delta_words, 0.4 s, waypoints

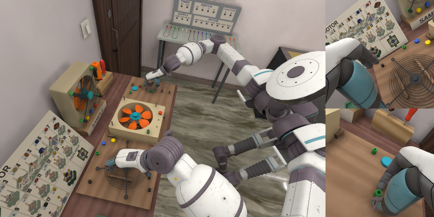R 10 842 921, -2 99 -13, -98 0 18, 8, tips 22 39 153, 23 79 155, 9 54 93. L -52 679 274, 0 100 0, 98 0 -18, 119, tips 22 14 152, 30 -130 154, 6 -130 154. Base. Camera 1697, 8 74 66, 99 -11 0

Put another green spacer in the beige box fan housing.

R close 8t500506500i501495500m500500500 L right 0
